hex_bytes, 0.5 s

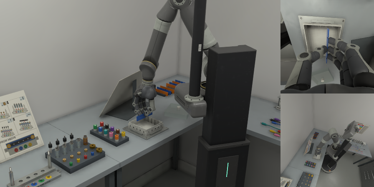R 33 879 1917, -7 100 7, -72 -10 69, 0, tips 0 -11 175, 30 10 177, 0 10 177, -30 10 178. Camera 976, 0 37 93, 100 -1 0

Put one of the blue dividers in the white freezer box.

8267F68317ED7F4822FFF800800800800800800800800800800800800
